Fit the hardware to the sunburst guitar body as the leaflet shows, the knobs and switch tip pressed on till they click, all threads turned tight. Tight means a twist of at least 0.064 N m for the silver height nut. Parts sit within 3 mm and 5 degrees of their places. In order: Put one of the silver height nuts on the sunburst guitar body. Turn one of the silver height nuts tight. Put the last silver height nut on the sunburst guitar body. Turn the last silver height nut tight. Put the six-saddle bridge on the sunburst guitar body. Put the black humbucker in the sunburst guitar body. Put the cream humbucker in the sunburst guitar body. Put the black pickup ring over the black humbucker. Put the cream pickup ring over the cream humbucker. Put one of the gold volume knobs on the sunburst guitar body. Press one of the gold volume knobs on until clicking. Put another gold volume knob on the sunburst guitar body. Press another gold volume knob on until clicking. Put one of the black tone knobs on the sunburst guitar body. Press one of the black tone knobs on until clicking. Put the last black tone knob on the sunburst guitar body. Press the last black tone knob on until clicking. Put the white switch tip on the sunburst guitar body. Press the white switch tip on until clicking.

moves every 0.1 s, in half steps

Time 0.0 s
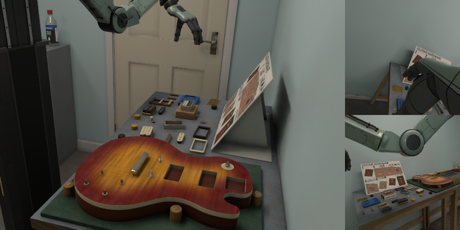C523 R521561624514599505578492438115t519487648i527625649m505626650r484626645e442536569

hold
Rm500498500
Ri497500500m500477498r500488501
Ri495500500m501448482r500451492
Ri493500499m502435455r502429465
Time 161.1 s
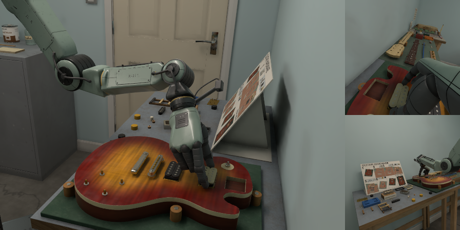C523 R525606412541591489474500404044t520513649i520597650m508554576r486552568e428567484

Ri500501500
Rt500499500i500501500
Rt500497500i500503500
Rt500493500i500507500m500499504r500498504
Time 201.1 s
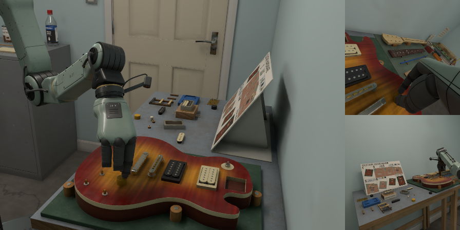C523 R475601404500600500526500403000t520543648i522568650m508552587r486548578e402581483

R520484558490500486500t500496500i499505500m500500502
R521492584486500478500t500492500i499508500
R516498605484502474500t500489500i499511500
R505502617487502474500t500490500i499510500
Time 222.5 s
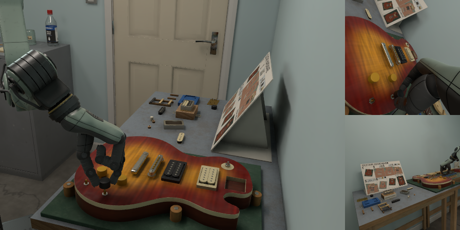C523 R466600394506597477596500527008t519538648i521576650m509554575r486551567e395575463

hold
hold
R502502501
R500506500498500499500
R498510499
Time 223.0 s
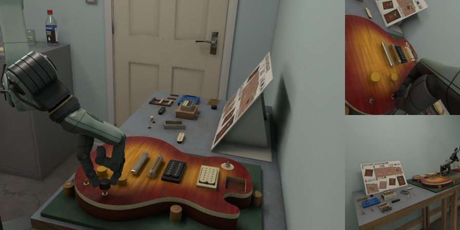C523 R466601393506597476596500527008t519538648i521576650m509554575r486551567e395575464

R498510499500500497500
R500510500
R500510500
R499510502
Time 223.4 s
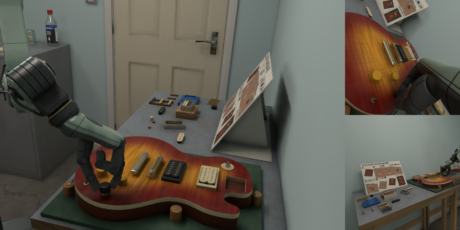C523 R466603393507597476596499527008t519538648i521576650m509554575r486551567e395576465

R499510502
R500510500
R500506500
hold
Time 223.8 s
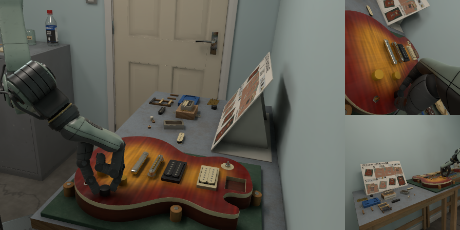C523 R466605393507597476596499527008t519538648i521576650m509554575r486551567e394576465

hold
Rt502509497i502490497
Rt500502500i500498500
Rt500499500i500501500
hold
Ri500501500
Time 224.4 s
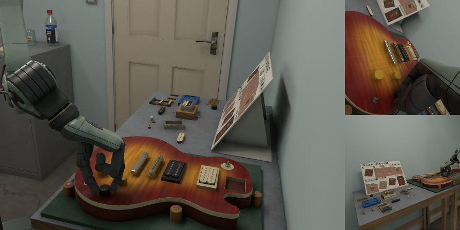C523 R466605393507597476596499527011t519536649i521578650m509554575r486551567e394576465

Rt500499500i500501500
Rt500497500i499503500
Rt500496500i499504500
Ri500502500m500500501r500500501
R500500500m500499506r500498506
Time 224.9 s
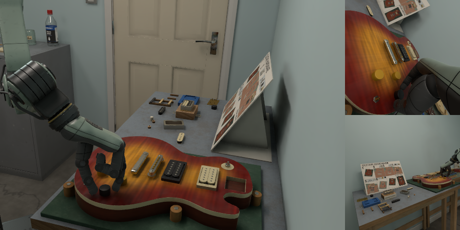C523 R466605393507597476596499527016t519532649i520581650m509554576r486551568e394576465

R500498500502500501500m500499510r500497508
R501490498503500502500m499499510r500497508
R501484498508500503500t500503500i500496500m499500509r500499508
R503480500512500504500t500505500i500494500r500500505
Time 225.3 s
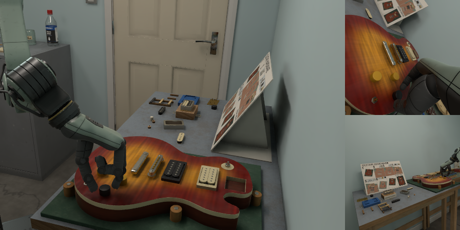C523 R466603393506598480596500527013t519533649i521579650m508552588r486548578e395575463

R502482497515500503500i500494500
R502490497517500504500t500504500i501494500
R502496497517500507500t500504500i501494500
R501498496515500506500t500504500i501494500
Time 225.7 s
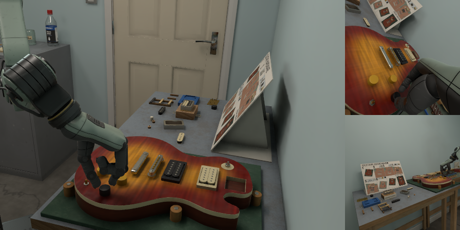C523 R466601393502600493596500527004t519539649i521572651m508552589r486548580e398570457

R500500497514500505500t500504500i501494500
R501500498510500503500t500504500i501494500
R500502500506500502500t500504500i501494500
R500504500t500505500i500495500
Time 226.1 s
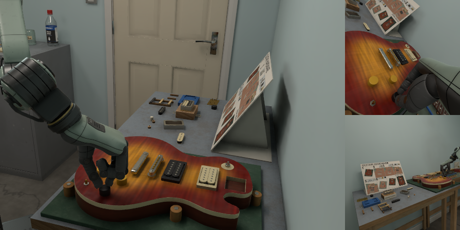C523 R466601393499600499596501527000t520543649i522565651m508552590r486548580e400567453

R500506500t500505500
R502510501t500505500
R499514502t500505500
R499520502t500503498i501494498
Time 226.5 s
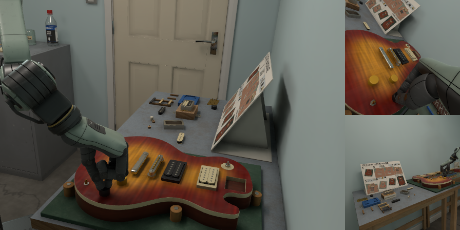C523 R466602393500600499596500527000t519547649i522563651m508552590r486548580e400567453

R499526502t501507497i502490497m500500497r500500497
R500532500502500501500t501508497i502489496m500500496r500500496
R497534500i502489496
R497534500t501511497i502488496m500500496r500500497
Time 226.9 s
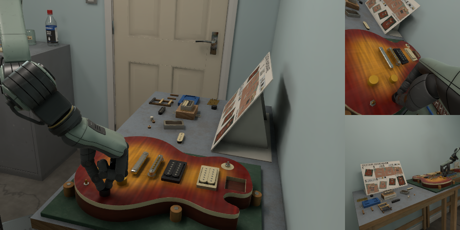C523 R467603393501600499596500527000t519545649i522563650m508553586r486548576e400567453

Rm501500496r500500497
hold
Rm500500496r500501497
R499528502t501510497
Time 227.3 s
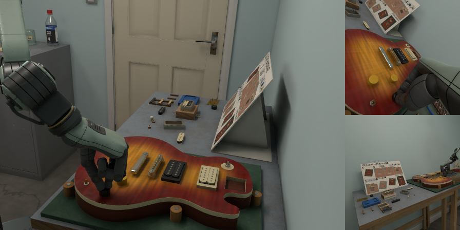C523 R467603393500600499596500527000t519546649i523562650m508553581r486549572e400567453

R499508502t501505498i501494498m500500501r500500501
R498490503t501498500i499505500m500500507r500499505
R501482508501502498500t500494500i497514501m500499509r500499507
R505478521500504497500t500502500i499505500m500500507r500500506
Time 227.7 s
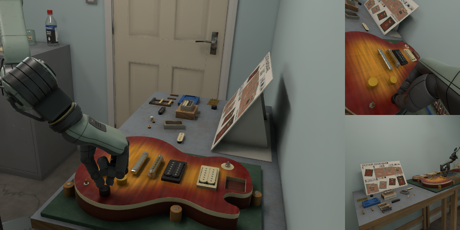C523 R467600394500600500597500525000t519543649i521568651m508552588r486548578e400568454

R514474546496506495500t500499500i499505499
R525474569494508491500t500497500i500503499
R535480589492512487500t500492500i499508500
R540484602491516481500t500490500i499511500
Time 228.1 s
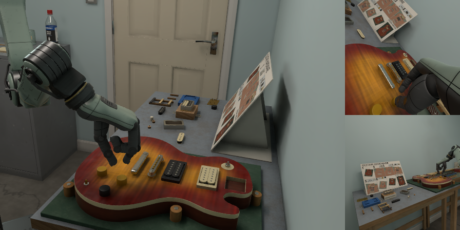C523 R474595410508599494598493518005t519539649i521573650m508552590r486549580e398575465

R541488612493520478500t500489500i498511500
R540492617495522477500i499508500
R541494618496524475500
R543498616500524476500
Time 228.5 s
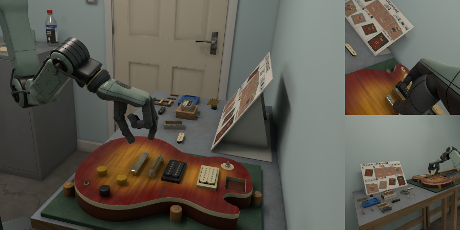C523 R484593435523596487597477501018t519530649i520582650m508552590r486549580e390585488

R542500613503524478500
R540500609508526481500
R540502607513526485500
R542502603515524489500
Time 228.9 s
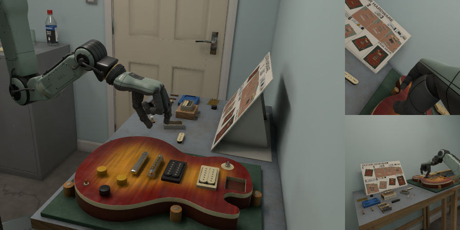C523 R492593457532594487593466482019t519530649i520583650m508552590r486549580e380589504

R543504602517524490500
R543506602519524491500
R542506603519524494500
R541506601521524495500
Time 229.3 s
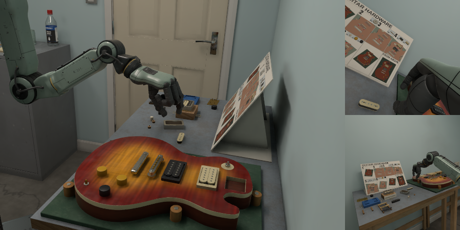C523 R503594483535593494584465458019t519530649i520583650m508552590r486549580e379589508

R543506602521524495500
R547508607521526495500
R549510611522526496500
R551512612523524499500
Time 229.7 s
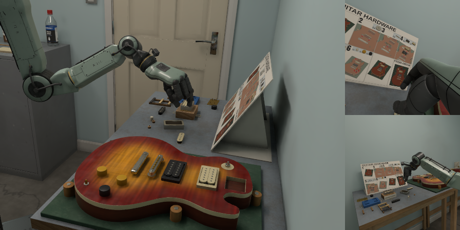C523 R514596507538593501572471437019t519530649i520583650m508552590r486549580e388588512

R550514609523522502500
R551514608525520503500
R553516609524516505500
R556520608523516506500
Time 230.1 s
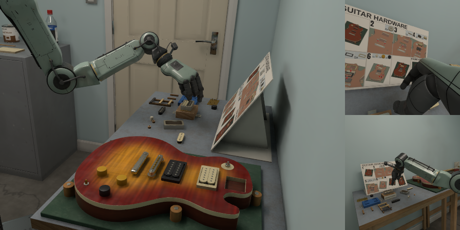C523 R526600532536592512562485423019t519530649i520583650m508552590r486549580e404583520

R554522604521514505500
R553524601519512504500
R550526592515512503500
R546526580510510503500
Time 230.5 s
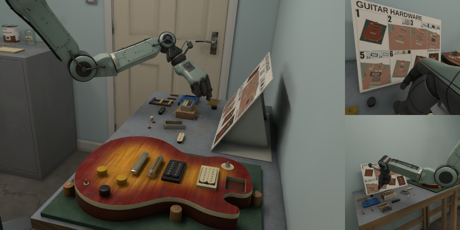C523 R538606554535592519554497416019t519530649i520583650m508552590r486549580e419574531

R542528565507508500500
R537530548506506499500
R528528532
R520522517
